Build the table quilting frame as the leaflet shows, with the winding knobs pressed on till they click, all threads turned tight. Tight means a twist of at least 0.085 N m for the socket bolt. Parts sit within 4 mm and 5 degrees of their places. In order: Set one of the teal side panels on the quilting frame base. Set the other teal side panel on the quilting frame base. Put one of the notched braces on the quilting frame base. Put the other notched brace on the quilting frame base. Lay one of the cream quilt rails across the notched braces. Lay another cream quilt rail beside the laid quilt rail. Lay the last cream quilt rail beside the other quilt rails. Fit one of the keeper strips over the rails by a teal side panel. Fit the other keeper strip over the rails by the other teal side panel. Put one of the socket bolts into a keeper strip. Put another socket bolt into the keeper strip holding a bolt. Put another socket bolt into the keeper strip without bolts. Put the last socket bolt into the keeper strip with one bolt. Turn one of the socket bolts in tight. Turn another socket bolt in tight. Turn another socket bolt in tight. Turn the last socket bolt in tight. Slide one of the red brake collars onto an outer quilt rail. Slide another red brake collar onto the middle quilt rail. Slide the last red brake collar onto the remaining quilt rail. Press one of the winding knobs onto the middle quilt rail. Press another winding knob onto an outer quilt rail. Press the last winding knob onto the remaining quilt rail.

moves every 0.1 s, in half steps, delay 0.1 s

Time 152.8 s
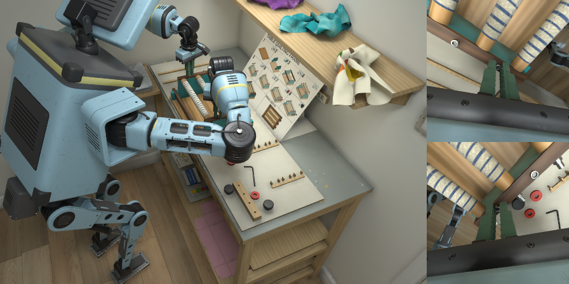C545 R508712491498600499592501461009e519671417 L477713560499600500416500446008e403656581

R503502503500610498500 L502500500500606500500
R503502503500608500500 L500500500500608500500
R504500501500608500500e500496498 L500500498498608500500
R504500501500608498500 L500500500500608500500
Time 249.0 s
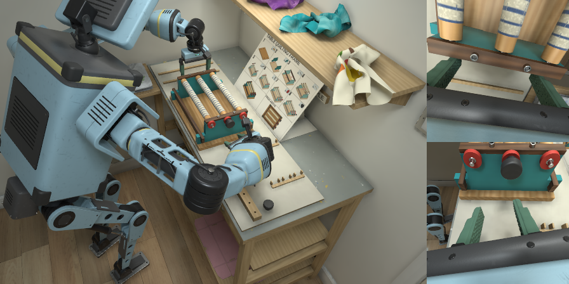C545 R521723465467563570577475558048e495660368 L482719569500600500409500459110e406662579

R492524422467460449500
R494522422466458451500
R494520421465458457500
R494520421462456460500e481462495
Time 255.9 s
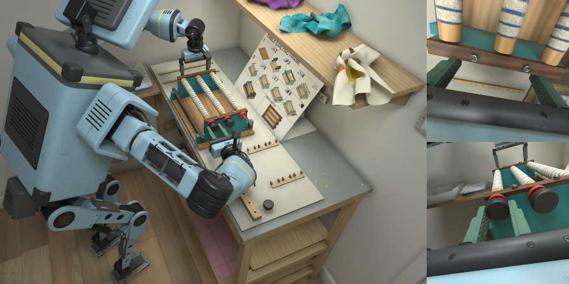C545 R503717482460500591591500540034e499674373 L482719569499600501408500460110e406662579

R498500501 L502500492
R499500498 L501500496
R501500496 L500500500
R502500492 L500500502
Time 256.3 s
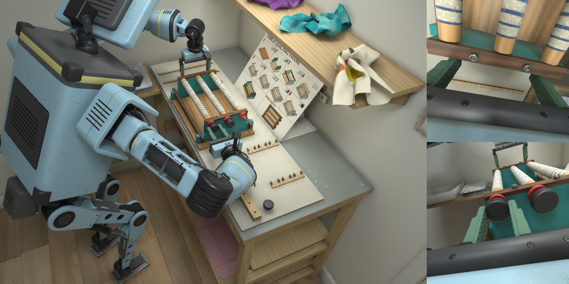C545 R504717481459500591591500541034e499674373 L482719568500600500408500460110e406662579

R504500491
R502500492 L498500501
R501500494
hold
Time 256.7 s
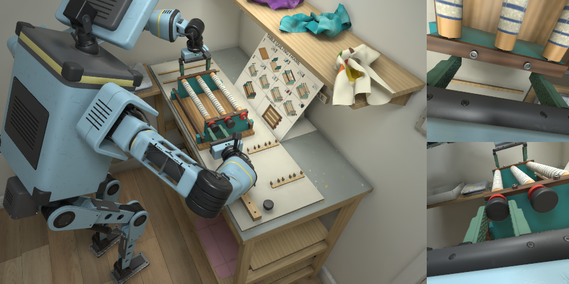C545 R504717480459500591591500541034e499673373 L482719569500600500409500459110e406662579

hold
R501500496500500500514
hold
hold
hold
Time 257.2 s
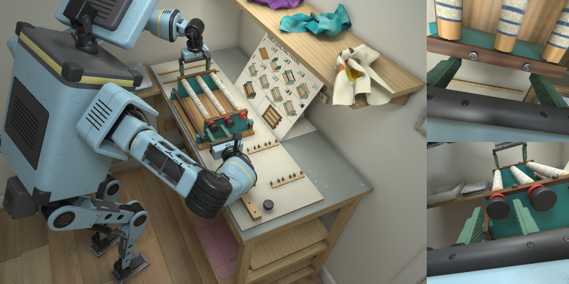C545 R504717479460500591591500540048e499673372 L482719569500600500409500459110e406662579

R505502489
R516502469
R531508446487500495500
R546518429466500486500
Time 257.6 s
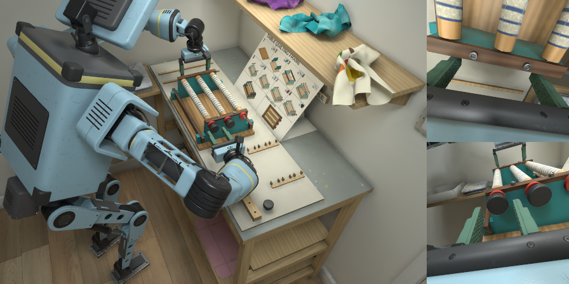C545 R508718473459504591591500541048e497670370 L482719569500600500409500459110e406662579

R554526418450500478500
R559530415442500474500
R561530414440500474500e475462482
R564530412439500473500
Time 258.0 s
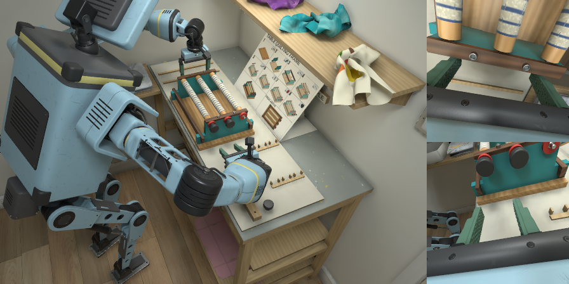C545 R520724455464547581591500540048e491659365 L482719569500600500409500459110e406662579

R565528408439500473500
R563528406439498473500
R565526406439500473500
R565526406440500474500
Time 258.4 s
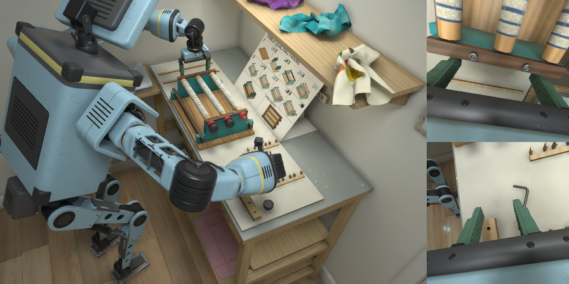C545 R534730434478584550592501540048e490653365 L482719569500600500409500459110e406662579

R565524408440500474500
R562522410442500474500
R553518422450498478500
R540514442461498483500
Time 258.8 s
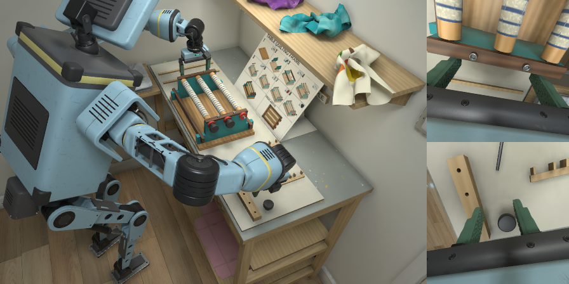C545 R548734415495599511592500540048e492652367 L482719569500600500409500459110e406662579

R525510465476500490500
Re504510501
R500502498
hold
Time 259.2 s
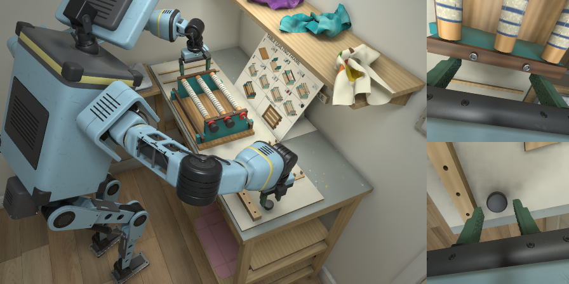C545 R551735410500600500592500539048e493653368 L482719569500600500409500459110e406662579

hold
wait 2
R498502501
hold
hold
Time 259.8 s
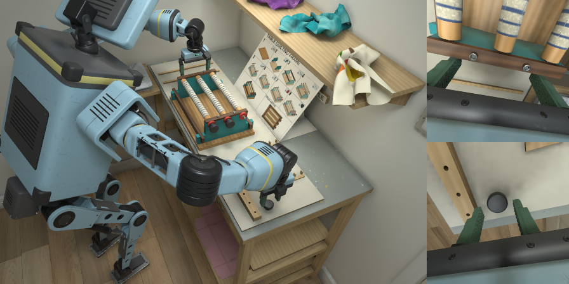C545 R551735410499600500592501540048e493653368 L482719569500600500409500459110e406662579

hold
R500512500
R499526498
R498530500
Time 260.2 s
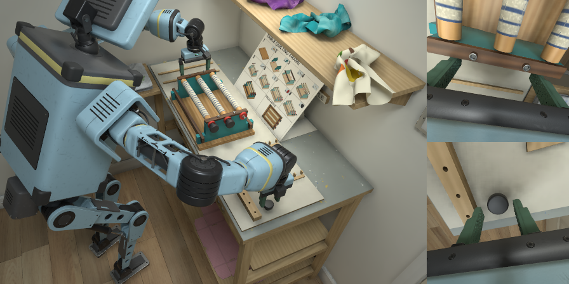C545 R551738410499600500592501540048e493654368 L482719569500600500409500459110e406662579

R500524500
R500514500
hold
hold
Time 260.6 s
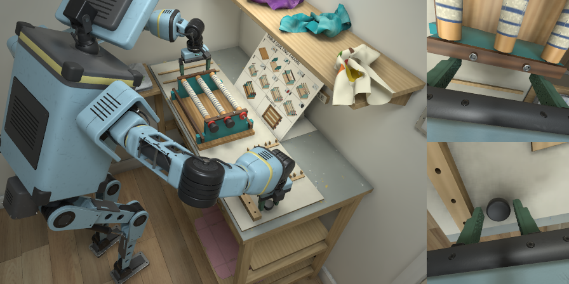C545 R551741410499600500592501540048e494656368 L482719569500600500409500459110e406662579

hold
hold
hold
R502498499
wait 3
R500500500498500500460
R500500500498500500460
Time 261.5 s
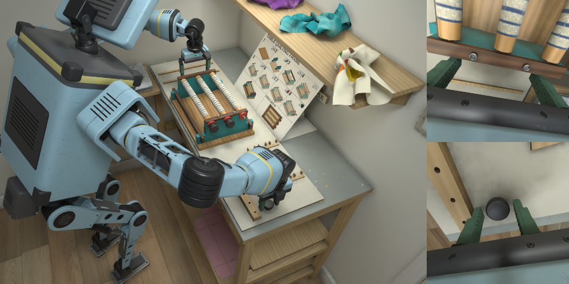C545 R551741410499600500592501540048e494656368 L482719569500600500409500459110e406662579

R500500500500500500460
hold
R500488500
R500468502
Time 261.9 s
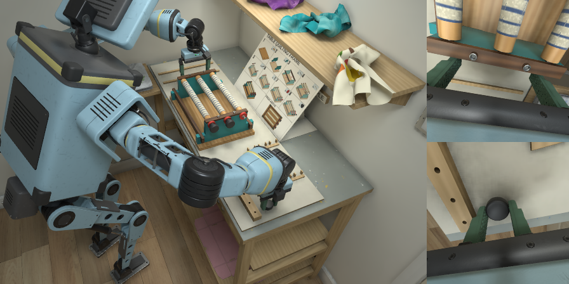C545 R551741410499600500592501540034e494655368 L482719569500600500409500459110e406662579

R496460518508500502500
R492466541522500509500
R488476569537500517500
R484484593550500522500
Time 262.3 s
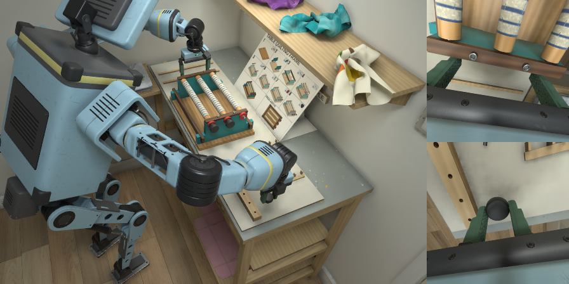C545 R550733416495599511592500540034e493655368 L482719569500600500409500459110e406662579

R481484607556500525500
R480480610558500526500
R482478611560500526500
R482476611560500526500
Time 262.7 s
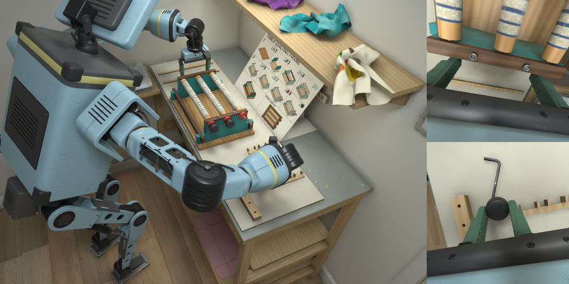C545 R545729440477584550592501540034e497665371 L482719569500600500409500459110e406662579

R483476609558500524500
R483474607558500524500
R484472605560500526500
R484472603560502526500
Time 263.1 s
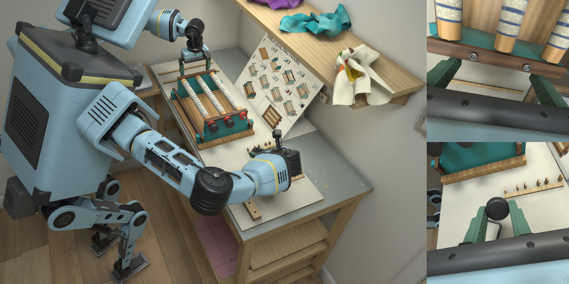C545 R542724463464548580591501541034e502678377 L482719569500600500409500459110e406662579

R485474599558502526500e516574547
R484474595554500523500
R485478581541500518500
R484490558520500509500
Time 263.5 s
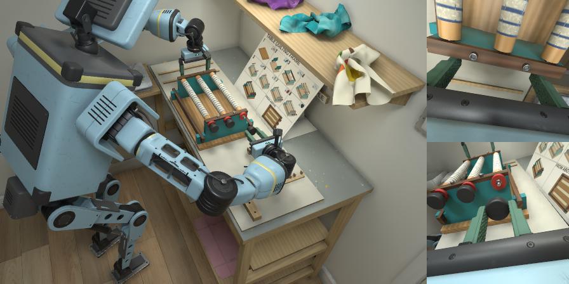C545 R538718485459505591591500541034e505694388 L482719569500600500409500459110e406662579

R488496534
hold
R498500501
hold
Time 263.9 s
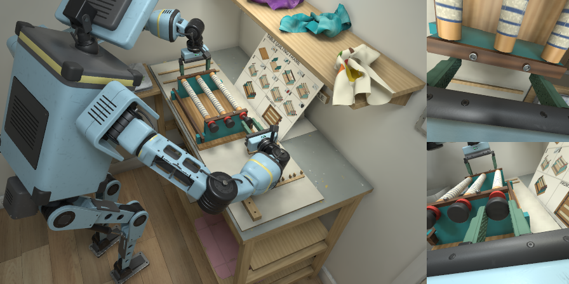C545 R536717491459499591591500541034e505696390 L482719569500600500409500459110e406662579

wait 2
R500500502 L502500500
R497502505
R496502509
R496500509
